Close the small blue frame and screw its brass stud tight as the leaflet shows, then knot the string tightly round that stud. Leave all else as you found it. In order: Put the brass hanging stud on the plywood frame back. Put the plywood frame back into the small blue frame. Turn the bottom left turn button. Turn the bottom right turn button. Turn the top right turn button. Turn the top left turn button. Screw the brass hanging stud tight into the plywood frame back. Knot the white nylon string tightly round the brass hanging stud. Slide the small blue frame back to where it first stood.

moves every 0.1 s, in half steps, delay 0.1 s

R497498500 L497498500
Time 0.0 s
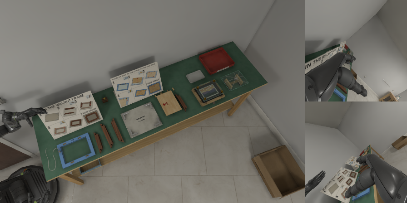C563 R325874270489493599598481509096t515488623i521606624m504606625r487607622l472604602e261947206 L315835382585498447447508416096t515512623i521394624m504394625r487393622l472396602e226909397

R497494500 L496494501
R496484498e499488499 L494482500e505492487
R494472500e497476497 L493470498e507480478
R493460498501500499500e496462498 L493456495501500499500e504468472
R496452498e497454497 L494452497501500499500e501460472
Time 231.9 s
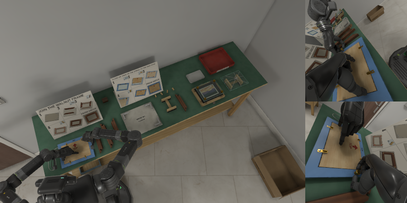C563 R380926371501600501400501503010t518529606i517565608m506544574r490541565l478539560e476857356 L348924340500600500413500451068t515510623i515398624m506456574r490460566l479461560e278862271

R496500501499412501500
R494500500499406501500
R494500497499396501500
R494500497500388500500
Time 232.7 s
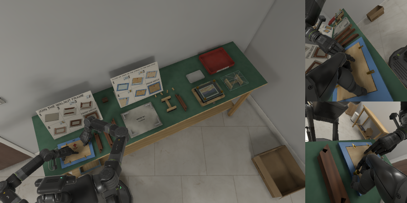C563 R379926371499600500450500413010t518529606i517565608m506544575r490541565l478539560e454857362 L348924340500600500413500451068t516510623i515398624m506456574r490460566l479461560e279862272

hold
hold
Li499511502
hold
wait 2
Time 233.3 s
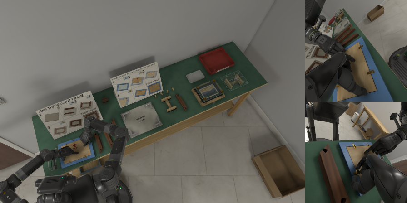C563 R379926371500600501450500414010t518529606i517565608m506544575r490541565l478539560e454857362 L348924340500600500413500451068t516510623i516398625m506456574r490460566l479461560e279862271

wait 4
R500502500t500505500i501495500 Li498511502
R501504501
Rt500503500i500495500
Rt500498500i500495500
Rt500500499i500497499m500500499
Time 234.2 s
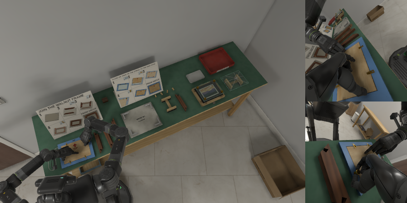C563 R379927371499600501450500414005t517532607i518561608m506544575r490541565l478539560e454857362 L348924340500600500413500451068t516510623i515398625m506456574r490460566l479461560e278862271

Rt501508495i502492495m500500497r500500498l501500498
R499502501t502516492i503487491m500500497r500500497
Ri503487492m500500497r500500497l501500497
Rt501512495i501489494m500500497r500500497
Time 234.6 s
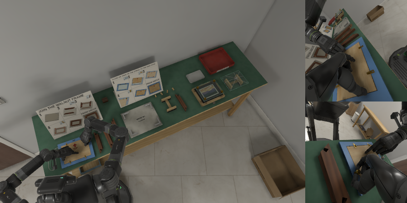C563 R379927371500600501450500414002t518534605i520557607m506544571r490541563l479539558e454858362 L348924340500600500413500451068t516510623i515398625m506456574r490460566l479461560e279862271

Rm500500497r500500497l501500498
Rt501512495i502489494m500500497r500500497l500500498
Rt502514493i503488493m500500497l500500498
Rt502515491i502486492m500500497r500501497l500500498
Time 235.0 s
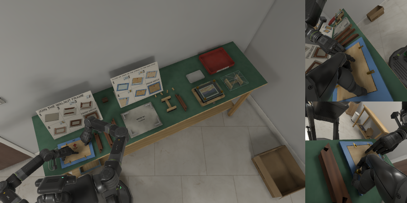C563 R379928372500600501450500414000t518536606i521555606m506544567r490540560l479539555e454858362 L348924340500600500413500451068t516510623i515398625m506456574r490460566l479461560e278862271

Rm500500497l500501498
Rt501514492i502489495r500501498l500501498
Rt501510494i501493497m500501498r500501498l500501498
Rt501509495i501494498l500501498
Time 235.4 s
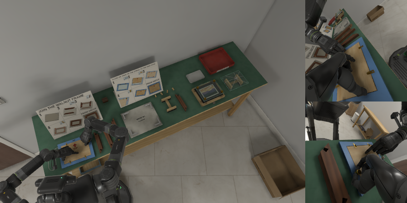C563 R379928371499600500450500414000t518536607i519554606m506544563r490541557l478540552e454858362 L348924340500600500413500451068t516510623i515398625m506456574r490460566l479461560e278862271

R499492501t501510494i501493497r499501499
R497490503r499501499l500501499
hold
Rt501512493i501491496r500501500
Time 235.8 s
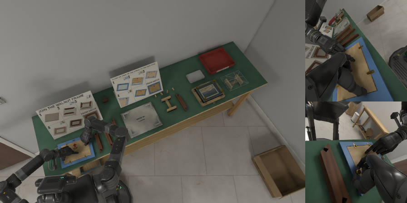C563 R379927371500600500450500414000t518536607i519555607m506545562r490543555l478542551e454858362 L348924340500600500413500451068t516510623i515398625m506456574r490460566l479461560e278862271

Rt502514491i502490495
Rt502516489i502488493
Rt502518488i503487492
Rt502519486i502485490
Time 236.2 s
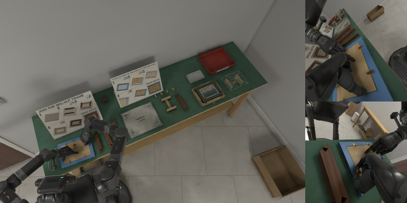C563 R379927372499600500450500414000t518536607i520554607m506545562r490543556l478542551e453858362 L348924340500600500413500451068t516510623i515398625m506456574r490460566l479461560e278862271

Rt502519487i503484489
Rt502520487i503483489
R500492500501506499500
R500492500501534499500 Li499511502
R501492499501562499500
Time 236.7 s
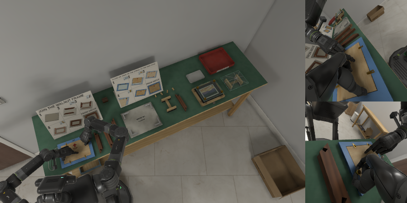C563 R379927372500600500443500418000t517536608i519554608m506545562r490543556l478542551e455858362 L348924341500600500413500451068t516510623i515398625m506456574r490460566l479461560e278862271

R501492499500578500500
R503492500500582500500e573488488
R503492500501584499500t505521486i503483488e567480490
R503494500501584499500
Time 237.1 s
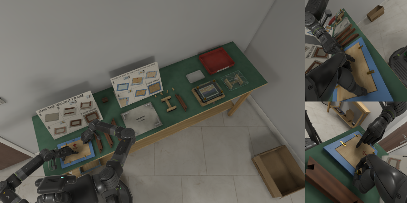C563 R379927372501600500410501457000t515537608i519554608m506545562r490543556l478542551e468857359 L348924341500600500413500451068t516510623i515398625m506456574r490460566l479461560e278862271

R503494500503584500500
R503494500501582501500e543512476
R503494500500584500500e537540463
R503494500500584500500 Li499511502
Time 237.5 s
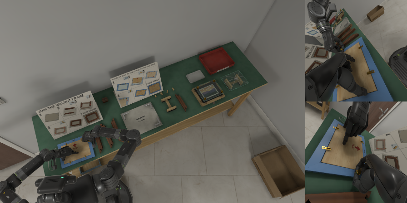C563 R379927372500600500400500503000t515537608i519554608m506545562r490543556l478542551e475856357 L348924340500600500413500451068t516510623i515398625m506456574r490460566l479461560e278862271

R503494500501584499500
R501494501501584499500
R501492501501586499500
R501492501501586499500
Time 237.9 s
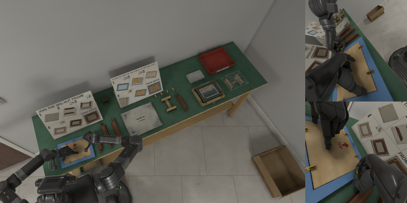C563 R380927371500600499417501555000t515537608i519554608m506545562r490543556l478542551e478866350 L348924340500600500413500451068t516510623i516398624m506456574r490460566l479461560e278862271

R501492501501584499500
R501492501501584499500
R503492500501584499500
R503492500500584497500
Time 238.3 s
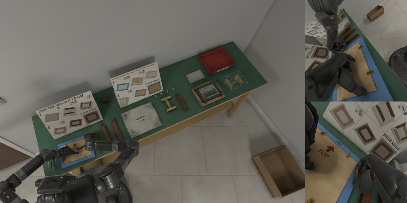C563 R380927371499600500465500594000t515537608i520554608m506545562r490543556l478542551e468880343 L348924340500600500413500451068t516510623i516398624m506456574r490460566l479461560e279862271

R501492499499584499500t506520485e424540485
R500492500499576499500
R500492500499550499500
hold
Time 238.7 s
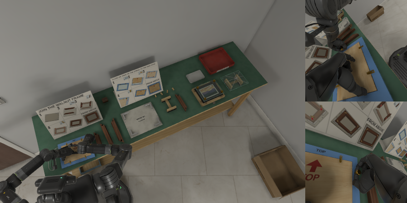C563 R380927371500600500509500600000t515537608i520554608m506545562r490543556l478542551e458885341 L348924340500600500413500451068t516510623i516398624m506456574r490460566l479461560e278862272

hold
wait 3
Rt507521485 Li498511502
hold
hold
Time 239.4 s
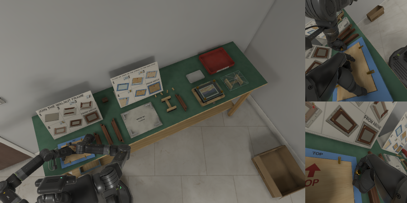C563 R380927371500600500514500599000t515537608i520554608m506545562r490543556l478542551e455887340 L348924340500600500413500451068t516510623i516398624m506456574r490460566l479461560e278862272

hold
hold
hold
hold
Li497511502
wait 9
Rt508521484i503483488
hold
hold
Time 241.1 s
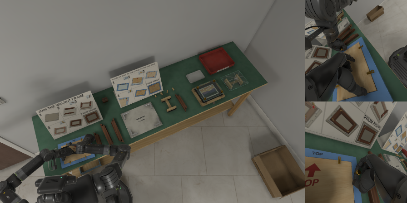C563 R380927371500600500514500599000t516537608i519554608m506545562r490543556l478542551e455887340 L348924340500600500413500451068t516510623i515398624m506456574r490460566l479461560e278862272

hold
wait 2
R500492500500502500500
hold
hold
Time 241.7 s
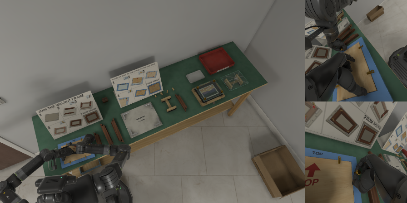C563 R380927371500600500514500599000t516537608i519554608m506545562r490543556l478542551e455887340 L348924340500600500413500451068t516510623i515398624m506456574r490460566l479461560e278862272

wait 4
Li498511502
hold
hold
R500490500
Rt507519487i503485490
R500488500t503508496i501493497
Rt500499500i501500500
Rt500499500i500501500
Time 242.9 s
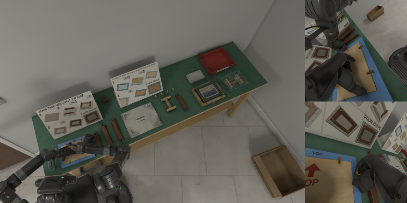C563 R380927371500600500514500599000t516537608i519554608m506545562r490543556l478542551e455887340 L348924340500600500413500451068t516510623i515398624m506456574r490460566l479461560e278862272

Rt500498499i500502499
Rt500499499i499502499
Rt500497499i499504498m500500501
Rt501493498i499507497m500499505r500499502l500499501
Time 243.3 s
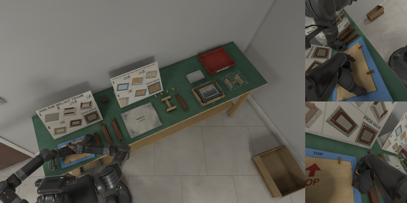C563 R380926371500600500514500599004t516533609i519559610m506545562r490543556l478542551e455887340 L348924340500600500413500451068t516510623i515398624m506456574r490460566l479461560e278862272

Rt502494498i499507497m500499506r500498506l501498505
Rt501498499i499504499m500500506r500499504l501498504
R499502501500496500500t501502499i499500500m500500506r500499506l501499506 Li499511503
R499502501499464499500m500499505r500499505
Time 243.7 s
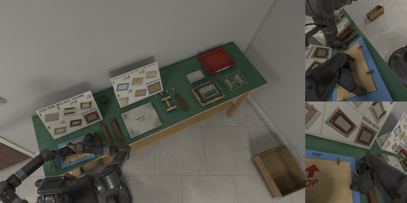C563 R380925371500600500514500599014t517526607i518566607m506544568r490542560l478540554e455886340 L348924340500600500413500451068t515510623i515398624m506456574r490460566l479461560e278862272

R497502503499422499500m500500502r500498503l500500504
R498502504499392501500t500501500m500500502r500500502e595440530 Li499511502
R500500503499382501500r500500501
R499500501499382501500
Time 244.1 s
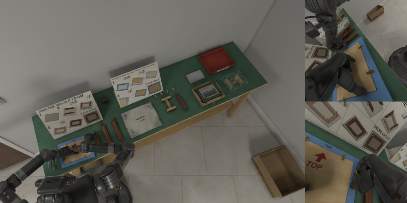C563 R380926371501600500473500596011t518529606i517565607m506544573r490540565l478539559e466881344 L348924340500600500413500451067t515510623i515398625m506456574r490460566l479461560e279862272

R496500501499382501500
R496500501499392501500e535418541
R497498503499404501500
R498498504499412501500
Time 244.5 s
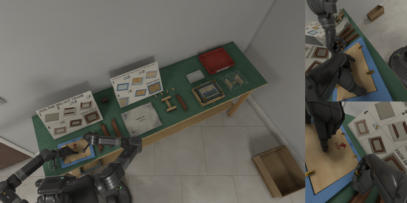C563 R380926371502600500414501550010t518529606i517565607m506543574r490540566l478540560e477866350 L348924340500600500413500451068t515510623i515398625m506456574r490460566l479461560e278862271

R498498504499418501500
R496498504499418501500
R494498503499418501500
R494498500499410501500
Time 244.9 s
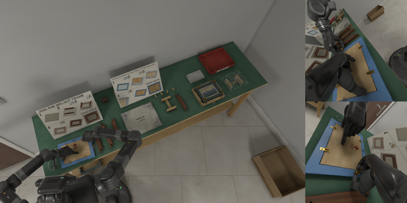C563 R380926372501600501401501489010t518529606i517565607m506543574r490540566l478540560e473857357 L348924340500600500413500451068t515510623i515398625m506456574r490460566l479461560e278862271

R496498498499402501500
R496498498499392501500
R496500498499388501500
R497498500499418499500
